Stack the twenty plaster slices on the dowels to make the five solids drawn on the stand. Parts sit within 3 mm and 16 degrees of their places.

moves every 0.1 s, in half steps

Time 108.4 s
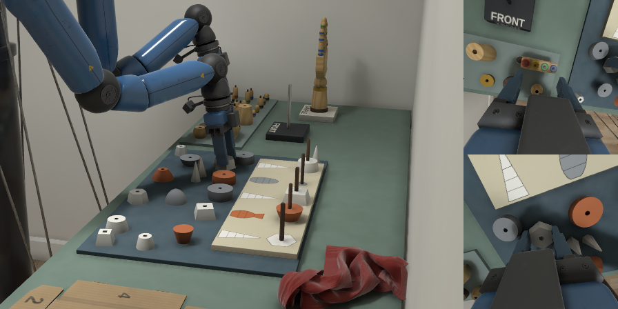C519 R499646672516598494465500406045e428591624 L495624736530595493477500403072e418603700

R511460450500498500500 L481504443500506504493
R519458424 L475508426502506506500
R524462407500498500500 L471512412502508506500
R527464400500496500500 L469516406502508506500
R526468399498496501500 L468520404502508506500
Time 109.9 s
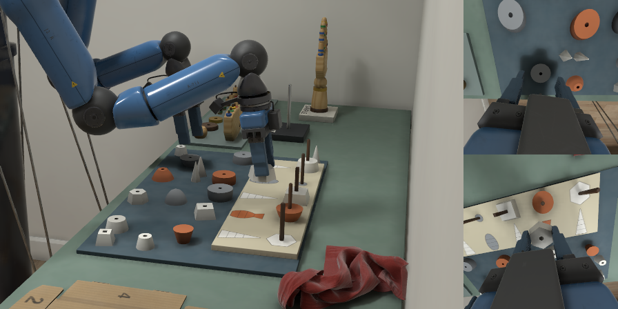C519 R518626597517599496473500404045e433594595 L476635679517598494461501408065e394600707

R528490395499498498500
R526494399499496498500
R522496411
R518498427498498501500
R513498449
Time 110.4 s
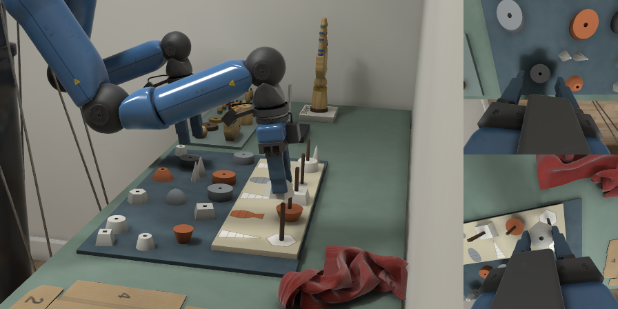C519 R525624568517599496477500403045e440590585 L476635679516598493460500408065e394600707

R508500471
R504500488
hold
hold
hold
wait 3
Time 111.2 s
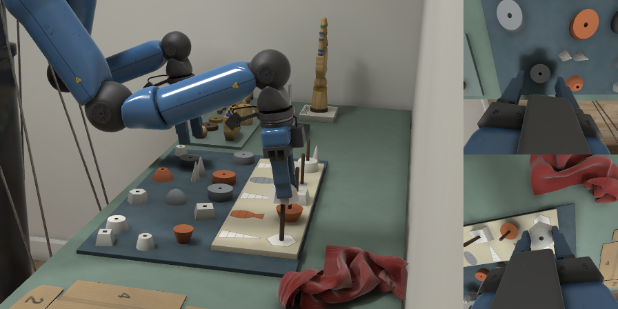C519 R526624564517599496477500403045e441589584 L476635679516598493460500408065e394600707

R499502498 L499510498
R499506498 L499522498
R499512498 L500536500
R500520500 L500544500
R500540500 L500544500
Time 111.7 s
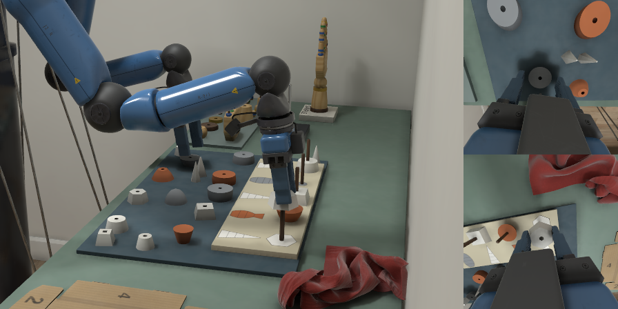C519 R526628564517599496477500403045e441589584 L476644679516598493460500408065e392599708

R500562500 L500536500500500500494
R500574500 L500524500
R500574500 L500514500
R498552501 L500506500
R498524501501500497516 L498502501500500500494
